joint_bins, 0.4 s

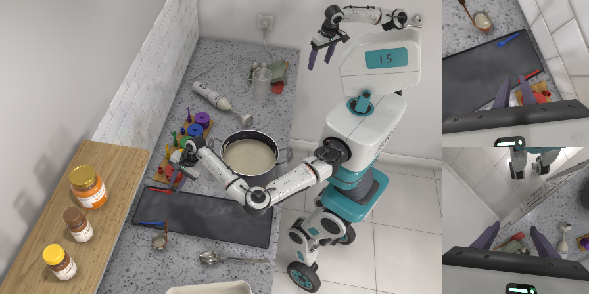R joints 147 45 -110 105 129 -100 75, 372 -215 1194, 7 -2 -100, 32 95 0, 85. L joints 81 77 -70 84 66 -89 -71, 493 608 996, 22 33 -92, 94 18 29, 25. Torso joints 365. Base. Camera -235 1132 2320, 42 -47 -77, -75 -66 -1

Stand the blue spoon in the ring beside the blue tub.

128 128 128 128 128 128 128 169 117 141 117 139 97 139 92 51 128 128 128 128
